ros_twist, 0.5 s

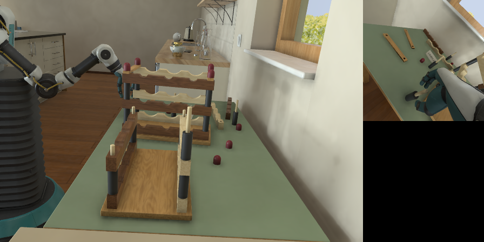R 615 -174 108, -1 -1 -100, 100 9 -1, 39, tips 15 20 125, 24 74 126, 6 74 125, -10 40 66, -22 39 59. Base. Camera 486 -1556 455, 27 91 -32, 96 -26 7

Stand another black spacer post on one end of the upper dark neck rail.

twist: {linear: {x: 0.000, y: -0.001, z: -0.075}, angular: {x: 0.00, y: 0.00, z: 0.02}}
gripper: {position: 0.039}
thumb: {thumb_x: 0.000, thumb_y: 0.000, thumb_z: 0.000}
index: {index_x: 0.000, index_y: 0.000, index_z: 0.000}
middle: {middle_x: 0.000, middle_y: 0.000, middle_z: 0.000}
ring: {ring_x: 0.000, ring_y: 0.000, ring_z: 0.000}
little: {little_x: 0.000, little_y: 0.000, little_z: 0.000}
cmd_vel: {linear: {x: 0.000, y: 0.000}, angular: {z: 0.000}}
